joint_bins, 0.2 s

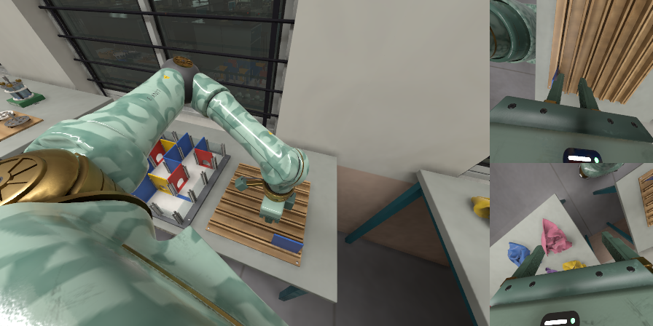R joints 115 -20 68 96 3 154 30, 403 -412 461, 0 0 -100, 0 100 0, 110. L joints 100 37 -112 130 104 -88 50, 343 135 141, 0 1 -100, 94 35 0, 28. Torso joints 325. Base. Head 41 48. Camera 131 52 591, 51 44 -74, 65 -76 0

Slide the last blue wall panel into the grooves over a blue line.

128 128 128 128 128 128 128 255 125 99 130 118 129 129 147 65 128 128 128 128 128 128
